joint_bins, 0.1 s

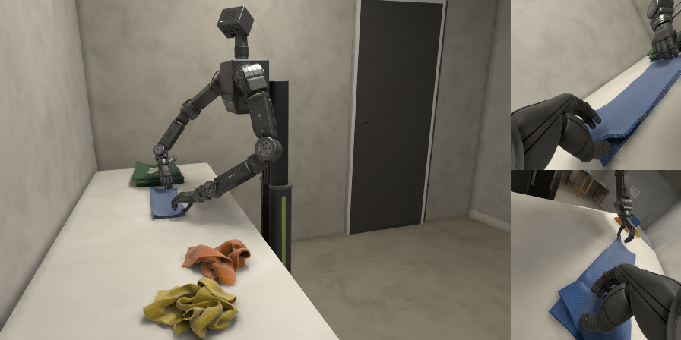R joints 48 44 -100 59 135 -46 -116, 408 -267 832, 0 0 -100, -12 99 0, 35, tips 13 15 104, 18 63 105, 3 64 105, -11 64 103, -23 65 91. L joints -11 27 -33 82 -13 8 43, 383 116 834, 32 -39 -86, -83 32 -46, 29, tips 13 -18 104, 18 -60 105, 4 -60 105, -11 -60 102, -23 -62 92. Torso joints 934. Base. Camera 503 1641 1372, -29 -93 -24, -95 30 -2

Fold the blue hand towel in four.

130 132 127 134 127 130 133 116 128 128 128 128 128 128 128 128 128 128 128 128 128 128 128 124 130 129 134 127 124 127 93 128 128 128 128 128 128 128 128 128 128 128 128 128 128 128 128 128 128 128
